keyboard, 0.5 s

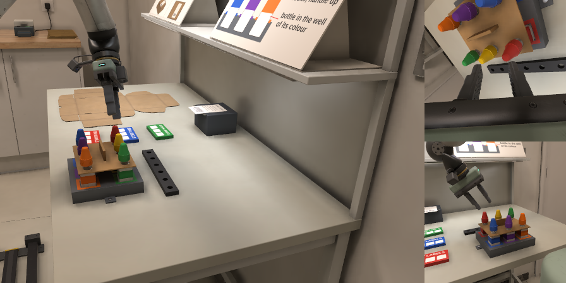R -234 309 892, 22 83 -52, 2 53 85, 37. Base. Camera 465, 2 39 92, 100 -5 0

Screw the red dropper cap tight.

> d1 f8 s1 i8 q43 j24
